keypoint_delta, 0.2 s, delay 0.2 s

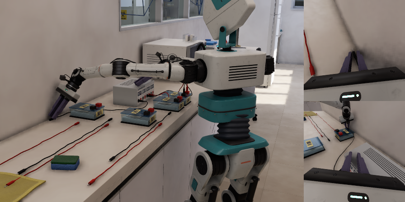R -80 483 2129, -80 50 -33, -38 0 93, 20. L -511 592 1829, -54 79 -28, -74 -28 62, 19. Base. Camera 1538, 0 27 96, 100 -1 0

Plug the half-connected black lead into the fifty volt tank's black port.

R500500500 L499504501509506497510501496 B500500500
